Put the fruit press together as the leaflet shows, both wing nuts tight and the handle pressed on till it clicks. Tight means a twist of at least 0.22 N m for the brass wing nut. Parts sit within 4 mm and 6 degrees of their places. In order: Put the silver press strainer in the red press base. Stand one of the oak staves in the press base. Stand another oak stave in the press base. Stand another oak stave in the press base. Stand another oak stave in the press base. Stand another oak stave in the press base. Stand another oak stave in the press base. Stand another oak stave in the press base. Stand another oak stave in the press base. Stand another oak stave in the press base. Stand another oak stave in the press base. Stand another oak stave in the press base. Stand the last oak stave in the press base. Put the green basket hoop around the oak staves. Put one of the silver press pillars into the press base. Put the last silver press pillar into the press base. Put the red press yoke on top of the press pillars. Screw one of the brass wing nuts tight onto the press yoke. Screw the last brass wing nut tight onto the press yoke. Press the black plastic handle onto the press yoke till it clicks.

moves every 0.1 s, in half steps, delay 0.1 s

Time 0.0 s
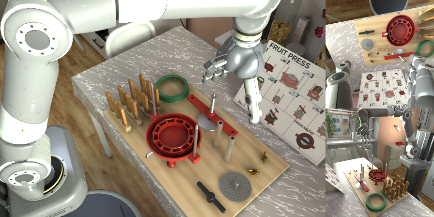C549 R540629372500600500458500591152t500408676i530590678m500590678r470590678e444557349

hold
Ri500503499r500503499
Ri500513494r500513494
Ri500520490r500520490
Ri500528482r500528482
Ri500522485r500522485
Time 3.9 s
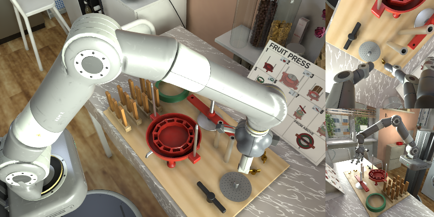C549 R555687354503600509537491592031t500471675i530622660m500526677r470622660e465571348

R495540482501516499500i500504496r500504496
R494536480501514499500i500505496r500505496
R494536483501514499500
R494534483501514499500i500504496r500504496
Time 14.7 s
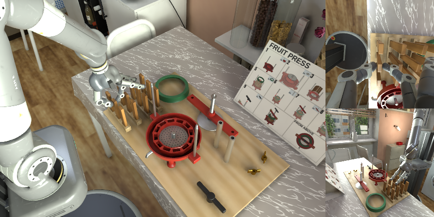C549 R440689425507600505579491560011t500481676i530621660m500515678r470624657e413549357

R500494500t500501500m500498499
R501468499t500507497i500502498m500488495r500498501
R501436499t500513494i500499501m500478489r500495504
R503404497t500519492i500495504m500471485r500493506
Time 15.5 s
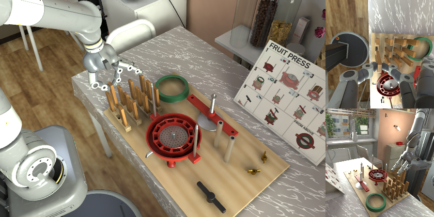C549 R444659423507600506582491557006t500483675i530612668m500512678r470614665e400546337

R580442432497528500500r500492505
R591478424497532500500i500501499r500492505
R596510421499534501500r500492505
R596532421499534499500r500492505
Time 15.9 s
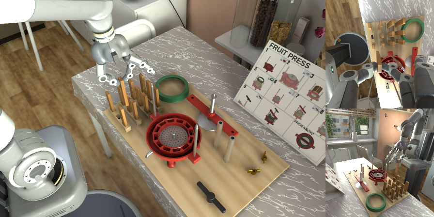C549 R461649408508600504592492538006t500483675i530603673m500512678r470605671e398547333

R589544422499534499500
R574558435499528499500
R557568450499522499500
R535562470
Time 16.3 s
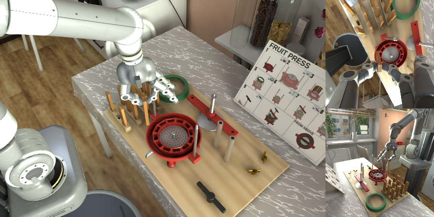C549 R479660392508600502598492516006t500483675i530603673m500512678r470598675e405547338

R514548488500504497500
R503526497
hold
R499500499
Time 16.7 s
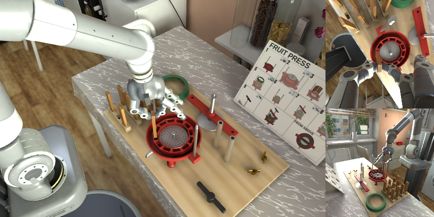C549 R482669390508600502599491513006t500483675i530603673m500512678r470598676e408547340

hold
hold
hold
R500506500
R501512501499500501500
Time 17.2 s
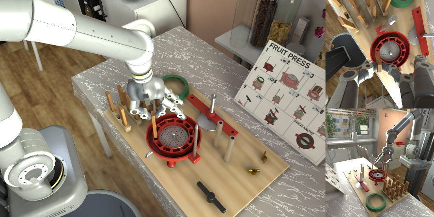C549 R482669390509600502599491513006t500483675i530603673m500512678r470598676e408547340

R501522501
R500530500
R499530499
R500526500
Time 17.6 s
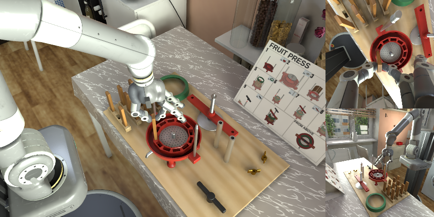C549 R482674390508600501599492513006t500483675i530603673m500512678r470598676e412547343

hold
R500504500
hold
hold
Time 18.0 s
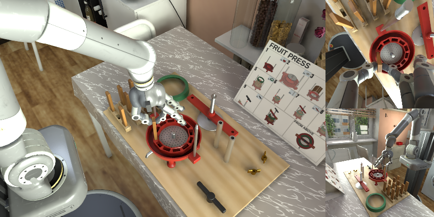C549 R482677390508600501599492513005t500484675i530603673m500512678r470598676e413547344

R500500500t500509496i500503499m500485494
Rt500499500i500501500m500499500
R500498500t500498500m500501500
R500494500t500498500m500503500
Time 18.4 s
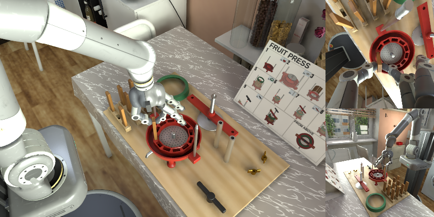C549 R482677390508600501599492513009t500482675i530604673m500514678r470598676e413547344

R500470500500502500500t500497500m500503500
R494446503500506500500t500492500i500507496m500509500r500508496
R476442516500520500500t500485500i500508495m500515500r500515491
R458454532500536500500t500489500i500513491r500518488
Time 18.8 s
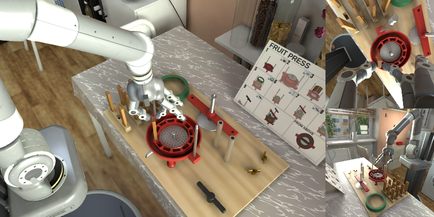C549 R480667391508600501600492505023t500475676i530607671m500522678r470605672e407547340

R443482545499550501500i500516488
R434508551499560501500t500497500i500512490r500511492
R432524553500562503500i500509492r500509492
R430534552501562501500i500505496r500507494
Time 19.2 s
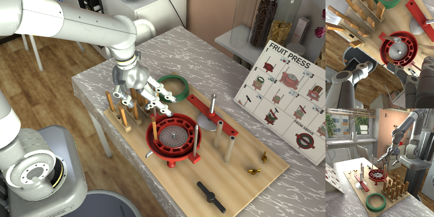C549 R466667402507600497593492463039t500468676i530619662m500530678r470620661e405547341

R430540552501560501500
R434546551501558501500i500505496
R438550546501554501500i500503497r500501499
R458544532501538501500
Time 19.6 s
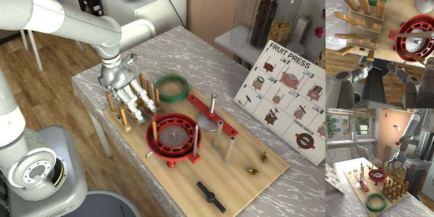C549 R451677413505600494567492426040t500467676i530623658m500530678r470624657e410548349

R479534516503520500500i500502498
R493520504i500504496
R497506500501502501500
hold
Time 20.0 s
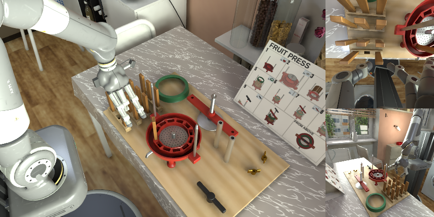C549 R448682415504600494560493420040t500467676i530622659m500530678r470624657e413548352

hold
hold
R500516500t500505500i500503498m500495500
R500532500
R500532500m500495500
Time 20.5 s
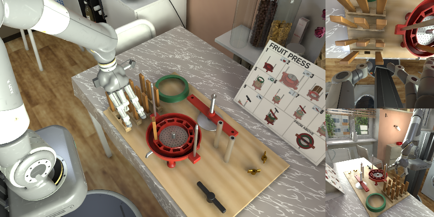C549 R448685415504600494560493420036t500469676i530623658m500529678r470624657e415549354

R500524500501498499500t500504500m500495500
R499512499t500504500m500495500
Rt500504500m500495500
Rt500504500m500495500
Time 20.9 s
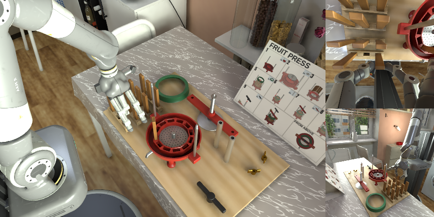C549 R448689415504600494561493421025t500474676i530624657m500523678r470624657e416549356

R500496500t500499500m500499499
R500472500t500506498i500497502m500489496r500497502
R503444497500498500500t500513495i500493506m500478491r500493506
R514422483500482500500t500519492i500493506m500472487r500492506
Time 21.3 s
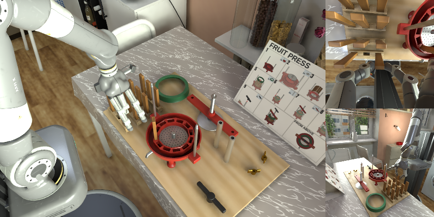C549 R448685415505600495561493421022t500475676i530623658m500520678r470623658e412548352

R529414467499462501500i500492506m500474488r500492506
R540428458499448501500t500519493i500492506m500473488r500492506
R549448455499438501500i500492506r500492505
R556462462499434501500i500492505r500492505
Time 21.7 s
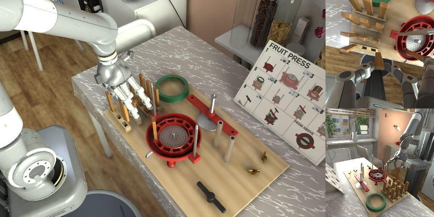C549 R455668408506600497583493444020t500476675i530614666m500519677r470613665e403547340

R559470468499432499500i500492505r500492505
R562474476499430499500i500492505r500493504
R563478486499430499500i500492505r500493504
R568484496499428499500i500492504r500493504
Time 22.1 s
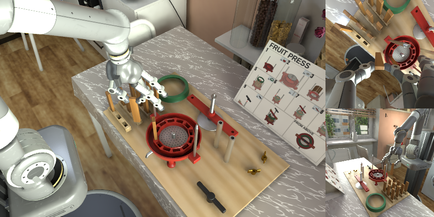C549 R468661402507600500600493494020t500476675i530604672m500519677r470604671e404546338

R572492506499426499500
R571506513500430500500i500495502r500494503
R564526517500438500500
R547538518500454497500
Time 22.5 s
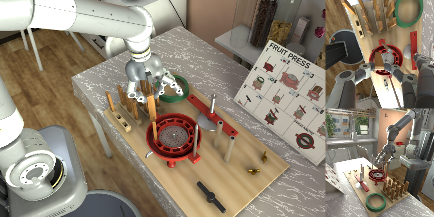C549 R484661403506600503588494547020t500476675i530597675m500519677r470597675e414548346

R524540510500476497500
R506530503
R500514500
hold
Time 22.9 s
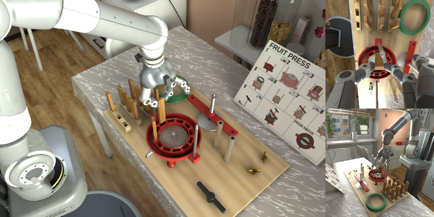C549 R489669405505600504579493560020t500476675i530596676m500519677r470596675e419549349

hold
hold
hold
R500504500501500501500
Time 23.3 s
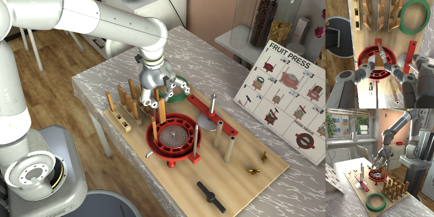C549 R489669405506600504580493560020t500476675i530596676m500519677r470596675e418549349

R503512500500500503500
R503522500
R500530500
R499530499e509504517
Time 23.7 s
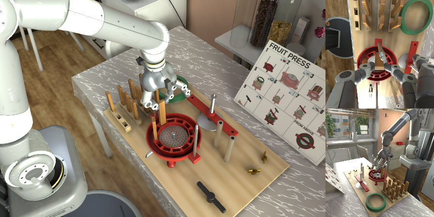C549 R489673405505600504580494560020t500476675i530596676m500519677r470596675e421550351

R500526500
R500514500
hold
hold
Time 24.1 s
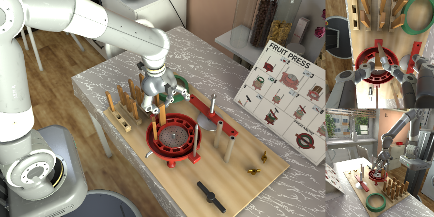C549 R489677405505600504580494560020t500476675i530596676m500519677r470596675e422550353

hold
Rt500514495i500499501m500480492r500499501
Rt500505499i500499500m500493498r500499500
R500498500t500499500i500500499m500501500r500500499
R500492500t500498500i500501500m500502500r500501500
R499466501t500497500i500501500m500503500r500501500
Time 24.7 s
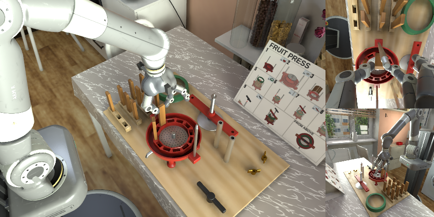C549 R489676405505600504580494560024t500475675i530595675m500522678r470595675e422550353

R497436503t500496500m500503500
R487406507t500493500i500513493m500507500r500514493
R472392517t500496500i500518489r500520489
R443408533500500500500i500519488r500522486
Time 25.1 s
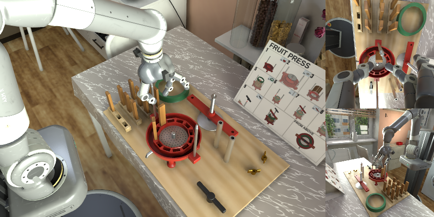C549 R486657407505600505580493560035t500469675i530606671m500527678r470607670e413547346

R419436549i500516489
R409482557500500500500t500499500i500511492r500509492
R410528555500500500500i500508494r500507494
R429572542500500500500i500503497
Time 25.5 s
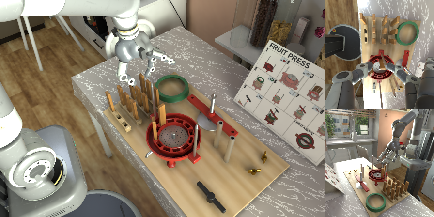C549 R467652419506600505580492560037t500469675i530622660m500529678r470622659e407547342

R452602529i500504497
R472612517
R486604509
R493580502i500501499
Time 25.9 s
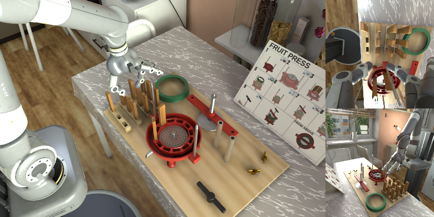C549 R460675423506600504580492560038t500468675i530624657m500529678r470625657e413548352

R499552499501498499500
R500524497
R500506500
hold
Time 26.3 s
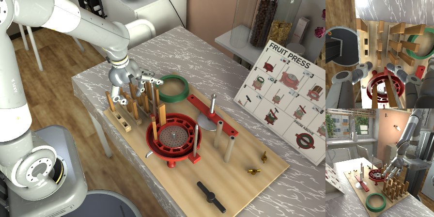C549 R459682423507600505579492561038t500468675i530625657m500529678r470625657e416549355

hold
hold
R501508499t500504500m500495500
R500518500
R500522500
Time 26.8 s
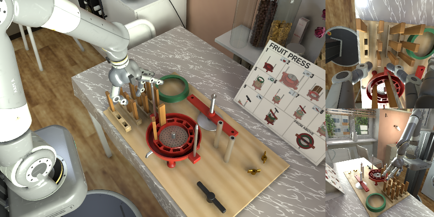C549 R459683423507600505579492561035t500469675i530625657m500527678r470625657e417550356

R500520500t500504500m500495500
R500518500501500499500t500504500m500495500
R500516500
R501510501t500504500m500495500
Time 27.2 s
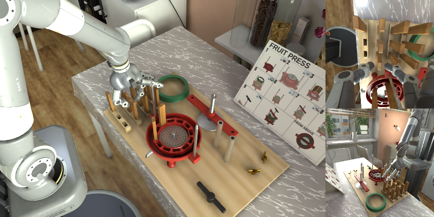C549 R459688423507600505579491561024t500474675i530625657m500521678r470625657e418550359

R501506499t500504500m500495500
R501504499m500495500
Rt500504500m500495500
Rt500504500m500495500
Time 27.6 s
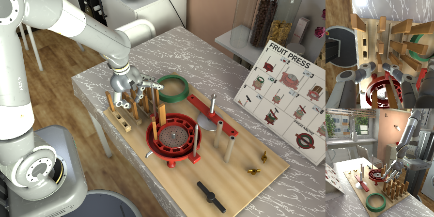C549 R460689423507600505579491561015t500478675i530625657m500516678r470625657e419551359

Rm500495500
Rt500504501m500495500
R500494500t500502499m500495498
R500468500t500509496i500494505m500485492r500494505
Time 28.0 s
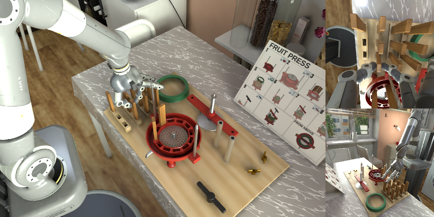C549 R460689423507600505579491561009t500480676i530625657m500513679r470625657e418550359

R500434500500502500500t500516492i500493506m500475486r500493506
R503402497500504500500t500518492i500493506m500474486r500493506
R506382491500510500500i500492506m500474487r500492506
R518378481499522501500i500492506r500492506
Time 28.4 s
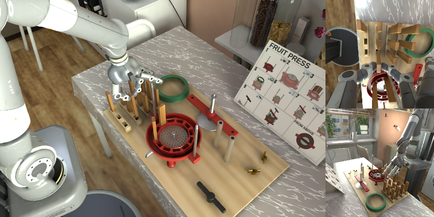C549 R460672423508600506581490559006t500482675i530618663m500511677r470618663e410547348

R531388468499538501500i500492506r500492506
R546424453499558501500i500492505r500492505
R558462440499572501500i500492505r500492505
R564500434499580501500i500493504r500492505
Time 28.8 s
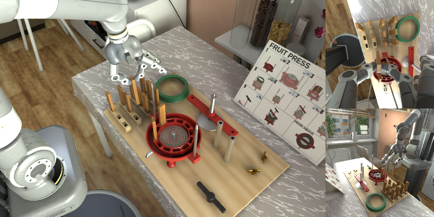C549 R468652414509600503596490527006t500482675i530608670m500511677r470608670e405546340

R564530434499582501500i500492504r500492504
R557556441499572501500
R545572454497556500500i500494503r500496502
R526566473499532499500i500494502r500495502
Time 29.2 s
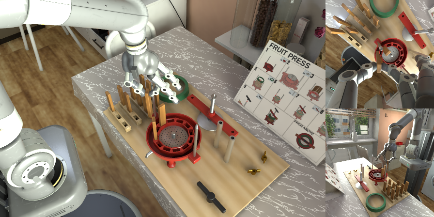C549 R481660401507600498595492471006t500482675i530600674m500511677r470599674e411547344

R510548490500512497500
R500524497
hold
hold
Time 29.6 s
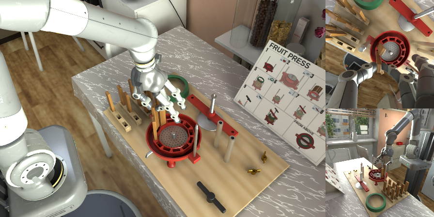C549 R483669398508600497592491461006t500482675i530594676m500511677r470595676e414548346

hold
hold
R503506500501500501500
R503514500501500504500
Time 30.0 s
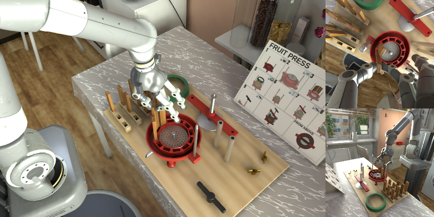C549 R483669398508600497592491461006t500482675i530594676m500511677r470595676e414548346

R503524500
R503530500
R500530500
R500524500
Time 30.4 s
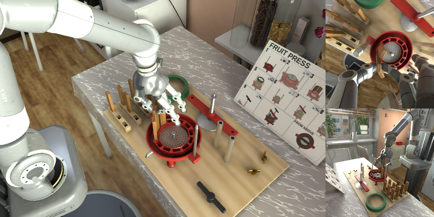C549 R484674398506600497592493461006t500482675i530594676m500511677r470595676e417548349

R500514500
hold
hold
Rt500513495m500480491
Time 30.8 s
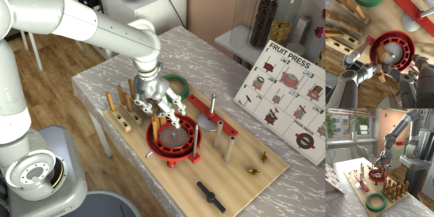C549 R484677398506600497592493461006t500482675i530594676m500511677r470595676e418549350

R500498500t500504498m500493497
Rt500499500m500501500
R500492500t500498500m500502500
R500468500t500497500m500503500
R500440500500498500500t500496500m500503500
R497410503500496500500t500492500i500513493m500510500r500514493
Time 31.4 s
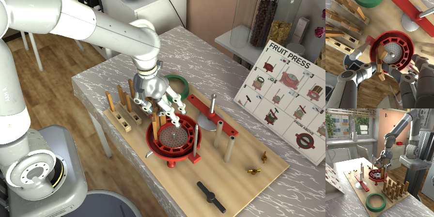C549 R484672399507600497592493461012t500479675i530594676m500514678r470595676e415548347

R490394510500490500500t500495500i500517491m500509500r500520489
R471404530500474500500t500498500i500522487r500522486
R451432550499456501500t500500501r500515489
R436474572497440500500i500511493r500511491
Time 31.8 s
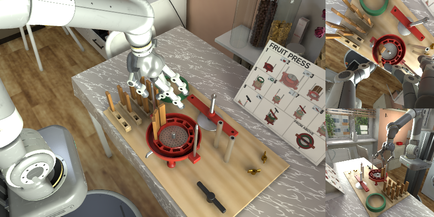C549 R479651403508600499597492475026t500474675i530613666m500523678r470615665e406547340

R425508583497430500500i500508494r500507494
R424534585500428500500i500506495r500505496
R425552580501432501500
R433572569501440501500i500505496
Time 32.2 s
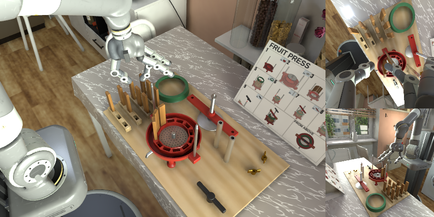C549 R463654421508600502596492527026t500474676i530621661m500523678r470624657e408547345

R446586559503450500500i500505496
R461592543503464500500
R475592526503478500500i500501499
R487574513503490500500
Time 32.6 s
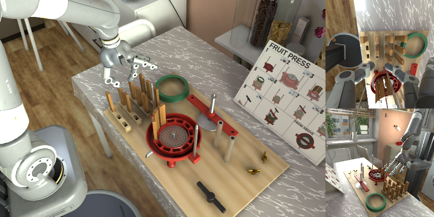C549 R453673433507600504581492558026t500474676i530624658m500523678r470625657e415549356

R494548503503496500500
R499522499i500502498
hold
hold
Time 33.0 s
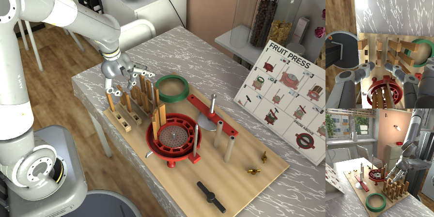C549 R451682434507600505579491560026t500474676i530623658m500523678r470625657e417550359

R500500500
hold
hold
R500518500t500505500i500502498m500496501
R500534500
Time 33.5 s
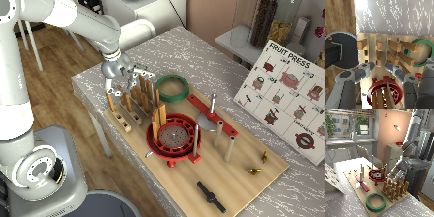C549 R451683434507600506579491560025t500475676i530623659m500523678r470625657e417551360

R501534501499500501500t500505500m500496500
R501524501t500505500m500494500
R501512499t500505500m500494500
Rt500505500
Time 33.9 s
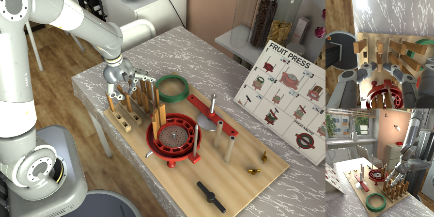C549 R452689434506600505579492560013t500481676i530622659m500517678r470625657e420552364

Rt500505500m500494500
R500494500t500501500m500498499
R500470500t500507497i500501499m500487495r500497503
R501440501t500514494i500497502m500477489r500493506
